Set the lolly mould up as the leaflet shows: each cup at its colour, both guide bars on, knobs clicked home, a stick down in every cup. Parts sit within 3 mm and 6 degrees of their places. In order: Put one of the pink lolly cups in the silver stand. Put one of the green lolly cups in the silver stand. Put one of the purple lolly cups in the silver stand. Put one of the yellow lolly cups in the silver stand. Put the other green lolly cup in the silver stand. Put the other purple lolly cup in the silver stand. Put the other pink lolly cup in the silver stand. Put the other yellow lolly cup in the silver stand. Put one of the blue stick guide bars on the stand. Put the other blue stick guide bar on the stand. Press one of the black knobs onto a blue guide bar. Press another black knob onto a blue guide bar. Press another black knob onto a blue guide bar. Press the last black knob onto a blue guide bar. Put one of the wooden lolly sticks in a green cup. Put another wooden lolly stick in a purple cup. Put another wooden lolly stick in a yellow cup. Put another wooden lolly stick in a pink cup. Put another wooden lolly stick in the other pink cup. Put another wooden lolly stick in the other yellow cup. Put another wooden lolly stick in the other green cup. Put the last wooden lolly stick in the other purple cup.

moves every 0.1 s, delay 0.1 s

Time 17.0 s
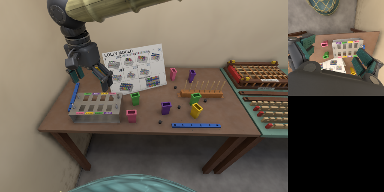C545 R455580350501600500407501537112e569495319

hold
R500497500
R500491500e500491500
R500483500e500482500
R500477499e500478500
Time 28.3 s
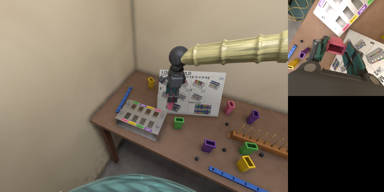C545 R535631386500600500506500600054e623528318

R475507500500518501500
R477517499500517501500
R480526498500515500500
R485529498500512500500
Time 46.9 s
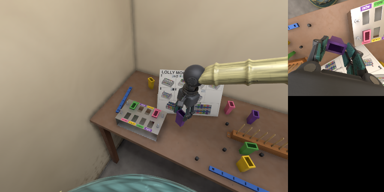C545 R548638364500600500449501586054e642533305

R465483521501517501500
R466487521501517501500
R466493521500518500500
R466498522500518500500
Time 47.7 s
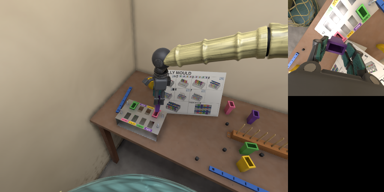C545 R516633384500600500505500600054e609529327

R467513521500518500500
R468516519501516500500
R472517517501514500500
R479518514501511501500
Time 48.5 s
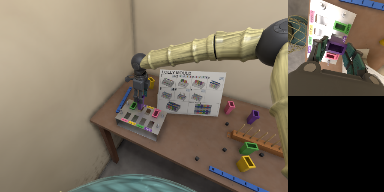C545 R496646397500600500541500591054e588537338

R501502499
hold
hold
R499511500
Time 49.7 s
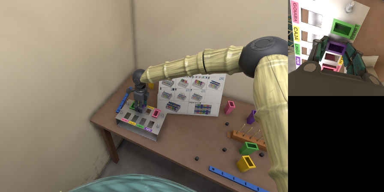C545 R496668397500600500541500591054e585550342

hold
hold
R500502500500500500510
R500502500500500500506
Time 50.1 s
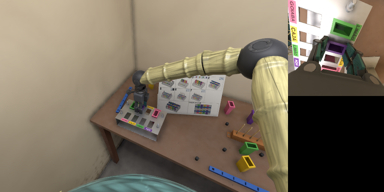C545 R496669397500600500541500591055e585551342

hold
R500499499
R500492499
R500481500
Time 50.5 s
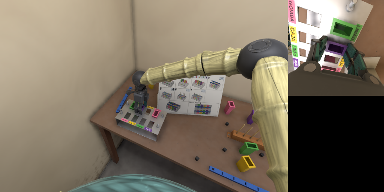C545 R496669397500600500541500591061e585551342

R509474495500499500500
R523471485500498500500
R535473478500496501503
R542479474500495500500
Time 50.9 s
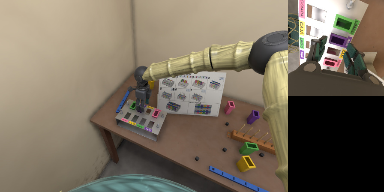C545 R503658393500600500539500592061e596541336

R544485472499495500504
R545489472499495500500
R546493472499495500500
R548497471499495499500
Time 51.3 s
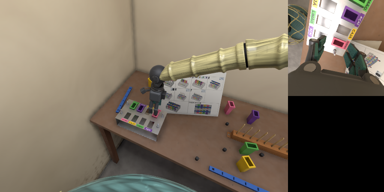C545 R522652381500600501532499595066e616534325

R547500471499495499504
R546501471500495500500
R547502470499495500500
R547501471499495499500
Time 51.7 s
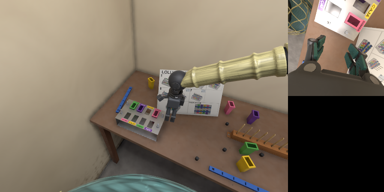C545 R543651368499600501524499597070e634531311

R547502471499495499503
R547502471499495499500
R547502471500495499500
R547502472500495500500
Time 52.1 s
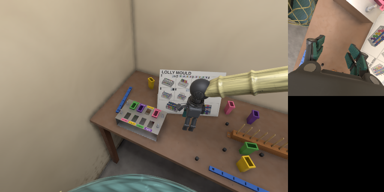C545 R561652356500600500517500598073e646531299

R547503471499495500500
R547502471499495499500
R546502471499495499503
R546502472500495499500
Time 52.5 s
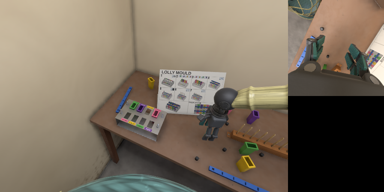C545 R584653342499600500509500600073e664532273

R546502471500495499500
R547503471499495499500
R547504471499495499500
R546504472499495499500
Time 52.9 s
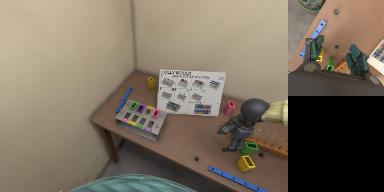C545 R605654329499600500501500600076e675536248

R542505474499496499500e516519447
R537507477500496499500e512519453
R531510482500497499500
R524511487499498499500
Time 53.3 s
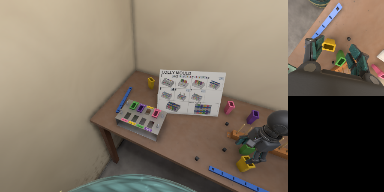C545 R621657319499600500495500600076e680543230

R515511492499498499500
R507509496
R503507498
hold
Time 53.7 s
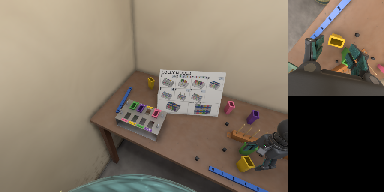C545 R628662315500600500492500600076e682547223

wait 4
R499499500
hold
hold
hold
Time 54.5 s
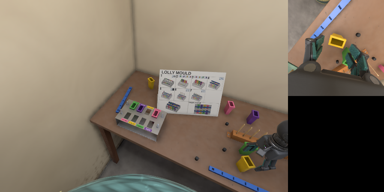C545 R628662315500600500492500600076e682547223

R495509501500500500495
R492518501500500500489
R495520501
R498516501
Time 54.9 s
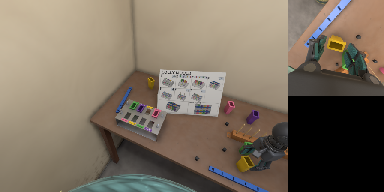C545 R626668315500600500492500600065e681548228

R499508500
hold
hold
R500499500500500500480
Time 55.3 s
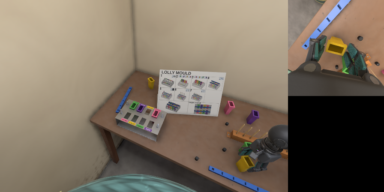C545 R626670315500600500492500600065e681548230

hold
hold
hold
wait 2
R497488502
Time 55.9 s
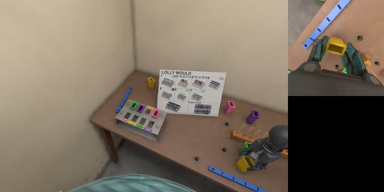C545 R626670315500600500492500600054e681548229

R493476504500501500500
R480472512500503500500e496487511
R466473521500504500500e491482533
R459477527500504500500e487478546
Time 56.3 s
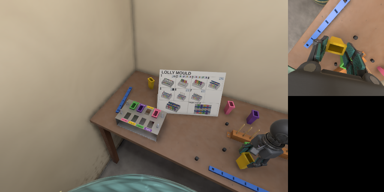C545 R622662318500600500494500600054e680545231

R457480529500505500500e484480550
R455482528500506500500
R455484528500505501500
R455485529500505501500
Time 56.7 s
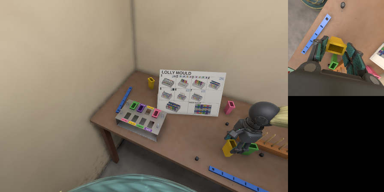C545 R601652331501600500503500600054e671533258

R455485529500506501500
R455485529501506501500
R455485529501505501500
R455485529500505501500e472491541
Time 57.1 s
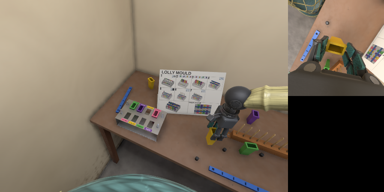C545 R582646344500600500511500599054e658526279

R455486529500505500500e470493540
R455486529501505500500
R455485529501506501500
R455485528500506501500
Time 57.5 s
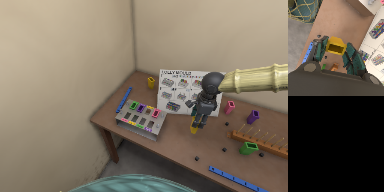C545 R562639357501600500519500598054e644522296

R456486528500505500500
R456486529501505500500
R455487529501505501500
R454490529500505501500
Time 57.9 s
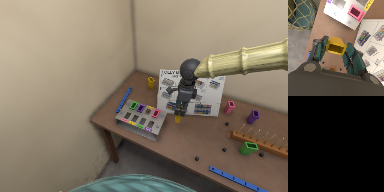C545 R542633369501600500527500596054e628519310

R454495530500506500500
R455503530501506500500
R456511528501505501500
R462519524501504501500
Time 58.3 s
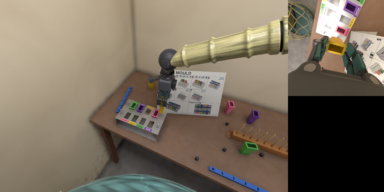C545 R522633383500600499536501593054e609523323

R469524521501504500500
R477525515501503500500
R484523510501502500500
R493517505
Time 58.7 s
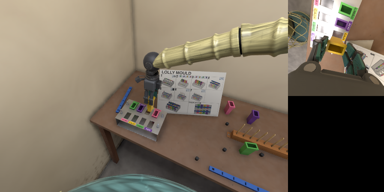C545 R509643391500600499540501591054e598530332

R499511502
R500506500
hold
hold
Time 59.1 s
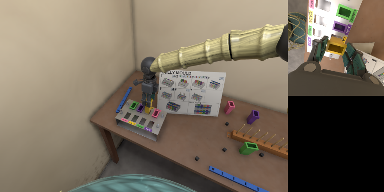C545 R508647392500600500541500591054e596532333

hold
hold
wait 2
R501500499
hold
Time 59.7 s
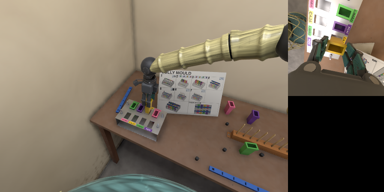C545 R508647391500600500541500591054e597532333

hold
hold
hold
R499511501500501500500
R498523501500502500500
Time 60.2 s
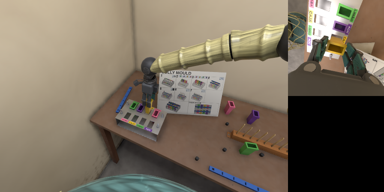C545 R508647391500600500541500591054e597532333

R499532501
R500535500
R500530500
R500523500
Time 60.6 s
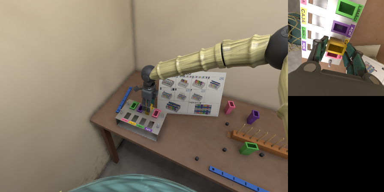C545 R508662392500600500542500591054e594541337

R500517499
R500513499
R500507500
hold
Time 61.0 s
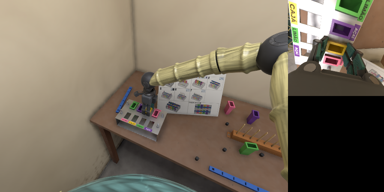C545 R508669392500600500542500591054e593545338

hold
R500501499500500500510
R500501499500500500506
hold
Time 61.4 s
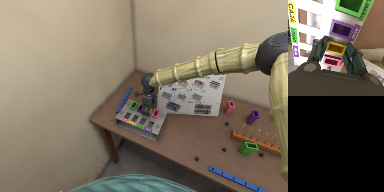C545 R508669392500600500542500591063e593545338

hold
R500493500
R500483500
R509476496500502500500e509481492
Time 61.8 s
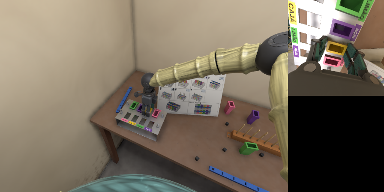C545 R508668392500600500542500591061e593544338

R523476490500507500500e522476485
R537480485500510500503e530477481
R544488481499512500500e536481478
R547494480499513500504e536484477
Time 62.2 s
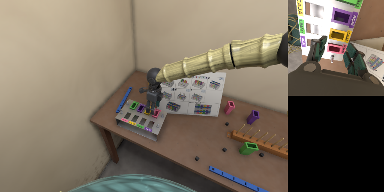C545 R519658387500600500552499585063e606533330

R547497480500513500500e535485476
R547498480500513500500e535487475
R547498480499513500500e534489474
R548500479499514500504
